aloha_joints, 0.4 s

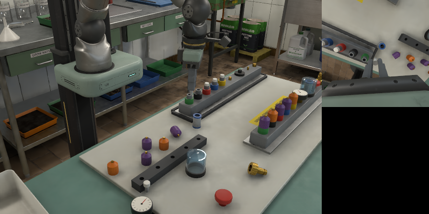R joints 5 26 5 100 -3 54 -29, 555 -14 140, 0 -1 -100, 50 -87 1, 14. Torso joints 530. Camera 1079 -722 542, -59 65 -48, 74 68 0
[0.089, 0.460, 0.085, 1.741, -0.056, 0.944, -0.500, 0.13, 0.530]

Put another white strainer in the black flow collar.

[-0.035, 0.413, 0.113, 1.831, -0.062, 0.907, -0.342, 0.00, 0.530]
